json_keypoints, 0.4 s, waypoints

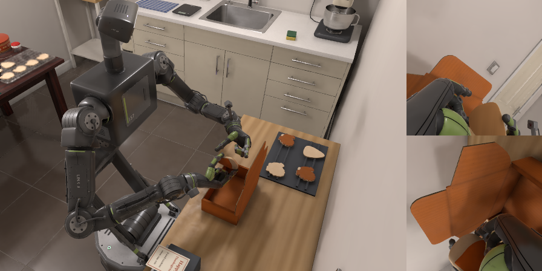R 492 -41 207, 26 88 39, 61 17 -77, 44, tips 15 11 125, 15 96 127, 6 45 66, -10 42 58, -22 41 53. L 487 15 209, -8 -99 -7, -97 9 -24, 72, tips 15 13 123, 15 -106 124, 6 -43 74, -10 -40 66, -22 -39 59. Base. Camera 724 -776 1012, -30 68 -66, 90 43 3
{"right": {"points": [461.4, -147.2, 160.0, 472.2, -46.5, 232.0, 511.8, -35.8, 182.4], "thumb": [14.7, 10.8, 124.6], "index": [15.2, 95.8, 126.7], "middle": [6.3, 44.5, 65.5], "ring": [-9.6, 41.6, 58.4], "little": [-21.6, 41.0, 53.1]}, "left": {"points": [496.9, 134.0, 216.6, 442.7, 18.9, 197.8, 532.1, 10.3, 219.6], "thumb": [15.1, 12.7, 122.9], "index": [15.2, -106.0, 123.6], "middle": [6.1, -43.4, 74.1], "ring": [-10.2, -40.2, 66.0], "little": [-21.6, -39.2, 59.5]}, "base": [0.0, 0.0, 0.000]}

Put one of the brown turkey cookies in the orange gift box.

{"right": {"points": [480.7, -149.8, 180.3, 479.0, -29.5, 204.3, 514.0, -32.4, 167.7], "thumb": [15.3, 15.7, 124.4], "index": [15.3, 91.3, 127.6], "middle": [6.3, 44.5, 65.4], "ring": [-9.7, 40.9, 58.9], "little": [-21.2, 40.2, 53.3]}, "left": {"points": [492.8, 274.0, 226.4, 466.7, 157.2, 180.7, 555.4, 169.4, 187.1], "thumb": [15.2, 9.9, 124.1], "index": [15.3, -103.1, 124.8], "middle": [6.1, -43.4, 73.7], "ring": [-10.2, -40.0, 66.1], "little": [-20.8, -39.3, 58.8]}, "base": [0.0, -0.2, 0.000]}
